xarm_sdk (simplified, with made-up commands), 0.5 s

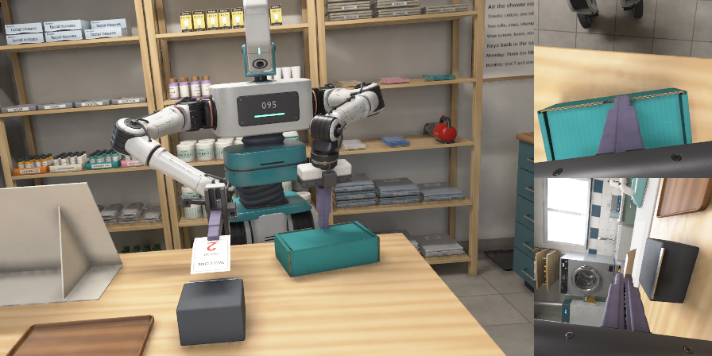R 689 -288 144, 97 -23 -10, -10 3 -99, 0. L 519 23 75, -18 0 -98, 3 100 0, 0. Base. Camera 1659 -410 497, -94 24 -23, 26 96 -7
right.set_servo_cartesian([689.1, -287.5, 143.6, -96.0, 0.1, -103.5])
right.set_gripper_position(2)
left.set_servo_cartesian([519.2, 23.4, 75.4, 180.0, -10.2, 178.5])
left.set_gripper_position(0)
base.move(0.0, 0.0, 0.0)

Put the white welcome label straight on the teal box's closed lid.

right.set_servo_cartesian([684.4, -286.9, 150.9, -95.9, 0.0, -103.6])
right.set_gripper_position(0)
left.set_servo_cartesian([520.0, 23.3, 72.5, 180.1, -10.0, 178.5])
left.set_gripper_position(27)
base.move(0.1, 0.0, 0.0)
